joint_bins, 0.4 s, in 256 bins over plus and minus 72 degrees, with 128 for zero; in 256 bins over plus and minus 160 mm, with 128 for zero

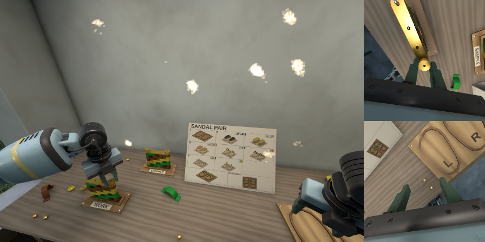R joints 135 64 -106 131 -96 88 97, 425 -299 180, 23 -13 -96, -52 -86 -1, 66. L joints 100 63 -72 109 -95 97 99, 471 342 135, 1 0 -100, 81 -58 1, 25. Torso joints 427. Base. Camera 194 15 549, 89 15 -43, 16 -99 0

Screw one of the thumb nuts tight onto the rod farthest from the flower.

128 128 128 128 128 128 128 154 129 128 126 128 128 128 44 0 129 128 128 128
